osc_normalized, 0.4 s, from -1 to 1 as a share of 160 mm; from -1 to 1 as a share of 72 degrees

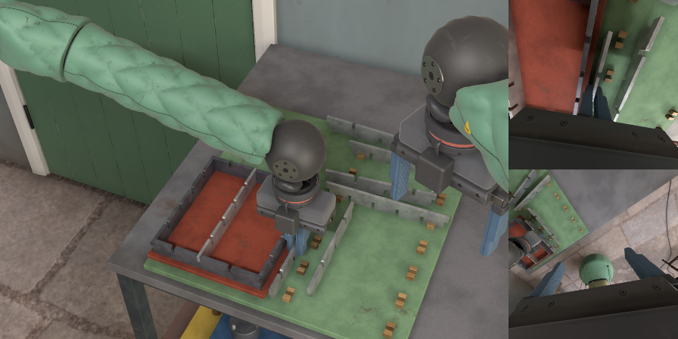R 730 -123 1070, 0 0 -100, 0 -100 0, 110. L 760 135 775, 0 0 -100, 34 -94 0, 5. Camera 212 -398 1708, 47 53 -70, 71 -70 -5

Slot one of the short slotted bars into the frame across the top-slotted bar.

[0.000, 0.000, 0.000, 0.000, 0.000, 0.000, -1.00, 0.002, -0.002, 0.197, 0.000, 0.000, 0.000, 1.00]
